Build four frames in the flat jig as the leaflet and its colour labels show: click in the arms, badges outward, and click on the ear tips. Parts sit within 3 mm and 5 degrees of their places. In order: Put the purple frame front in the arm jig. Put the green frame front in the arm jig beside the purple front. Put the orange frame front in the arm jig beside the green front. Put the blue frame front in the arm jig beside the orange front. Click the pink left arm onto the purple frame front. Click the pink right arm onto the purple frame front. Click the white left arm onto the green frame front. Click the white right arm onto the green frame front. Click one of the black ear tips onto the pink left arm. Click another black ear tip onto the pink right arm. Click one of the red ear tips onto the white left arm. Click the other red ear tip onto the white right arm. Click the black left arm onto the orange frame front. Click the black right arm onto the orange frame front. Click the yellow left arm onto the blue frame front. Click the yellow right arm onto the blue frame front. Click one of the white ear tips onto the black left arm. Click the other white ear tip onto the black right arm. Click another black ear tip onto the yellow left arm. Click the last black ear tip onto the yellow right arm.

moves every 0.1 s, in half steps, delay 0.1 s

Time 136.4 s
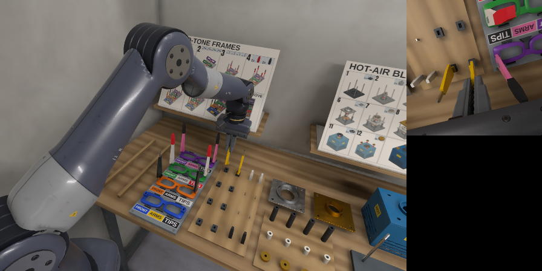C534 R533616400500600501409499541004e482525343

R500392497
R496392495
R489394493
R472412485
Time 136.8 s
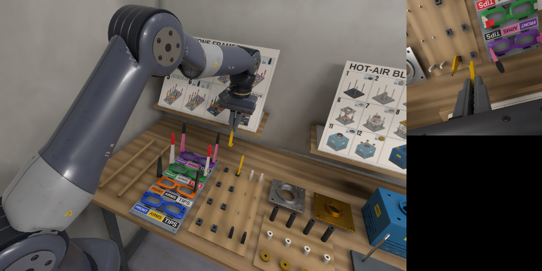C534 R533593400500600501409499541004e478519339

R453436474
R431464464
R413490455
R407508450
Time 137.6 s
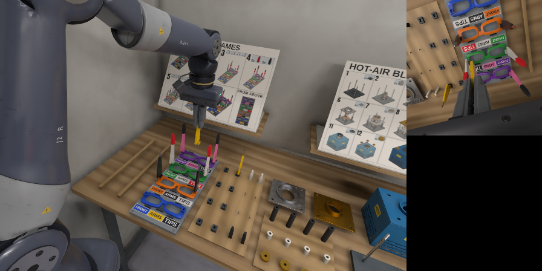C534 R503585384500600501409500541004e456499320

R405520449
R407520450
R408524452
R413538455
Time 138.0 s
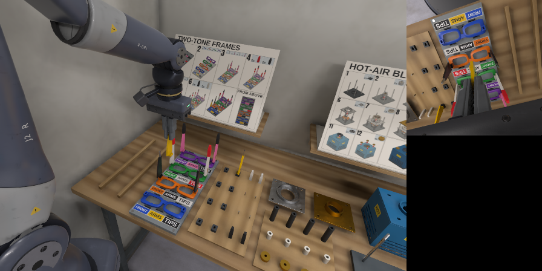C534 R479590372500600501409500541004e445494307

R423554460
R444576471
R465590483
R482586491
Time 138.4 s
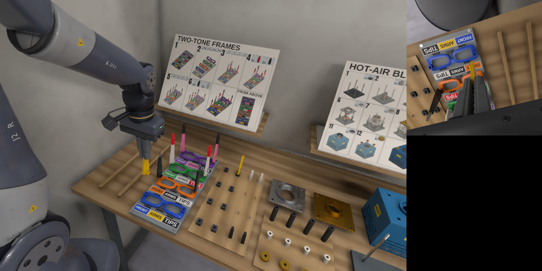C534 R465602364500600500409500542004e440493303

R495570497
R500546500
R500524500
R500508500
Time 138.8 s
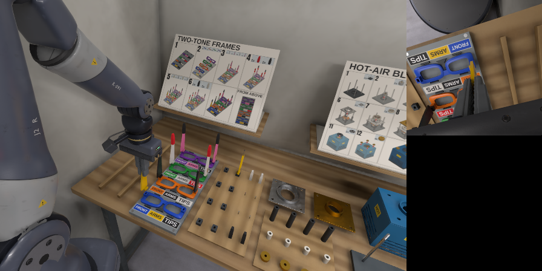C534 R463618363500600500409500542004e444495313

R502502499
hold
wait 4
R501500502
hold
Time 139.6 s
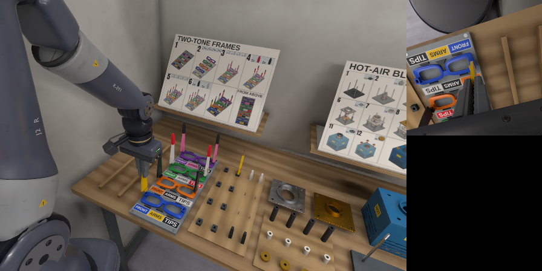C534 R463618363500600500409500542004e444495314

hold
hold
R500506500
R499512498
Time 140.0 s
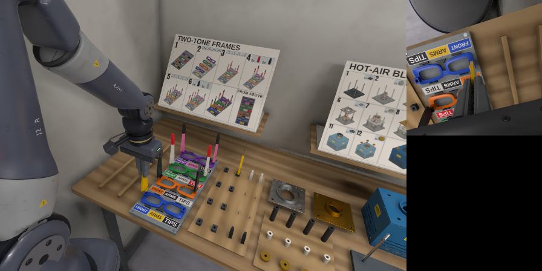C534 R463619364500600500409500542004e444495314

R499516498
R500518500
R500524500
R500524500
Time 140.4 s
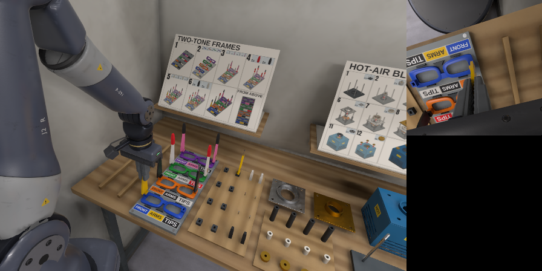C534 R463622364500600500409500542004e445496317

R500524500
hold
R500518500
R500510500
R500502500
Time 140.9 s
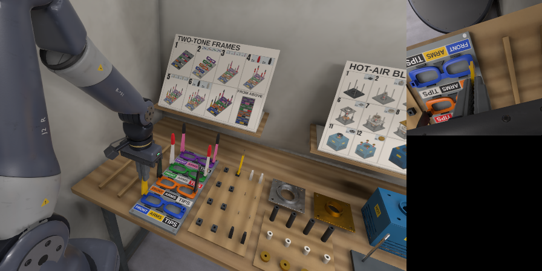C534 R463622364500600500409500542004e445496318

R500494500
hold
hold
R500498500
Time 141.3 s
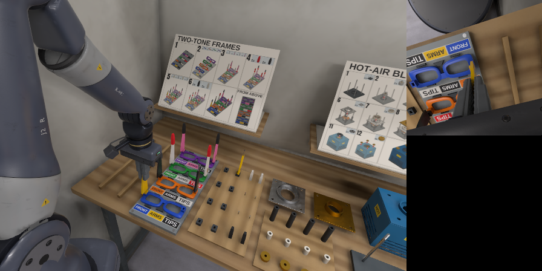C534 R463622364500600500409500542004e445496316

hold
hold
R502502499
R502504499500500500518
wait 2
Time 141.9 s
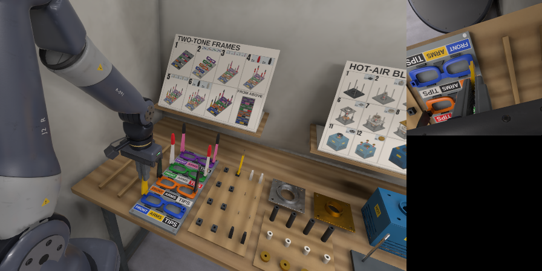C534 R463622364500600500409500542011e445496317

hold
hold
hold
R499488498
R499470498
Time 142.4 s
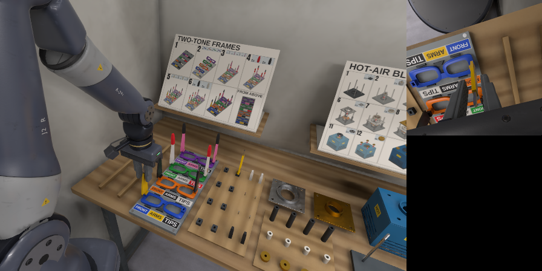C534 R463622364500600500409500542022e445496317

R502444499
R506426501
R515430503
R530446511
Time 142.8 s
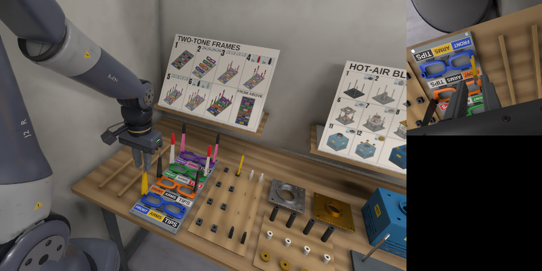C534 R464609364500600501409499542022e442494308

R558470522
R584488532
R598498536
R600500536
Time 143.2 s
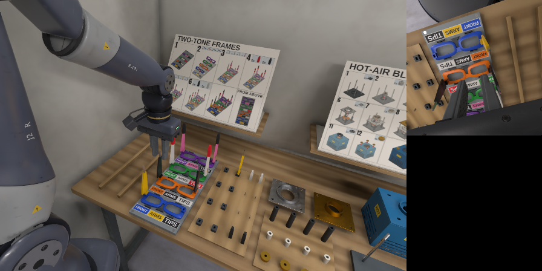C534 R475603368499600501409499542022e445494309

R602500538
R603500539
R602500538
R602500538
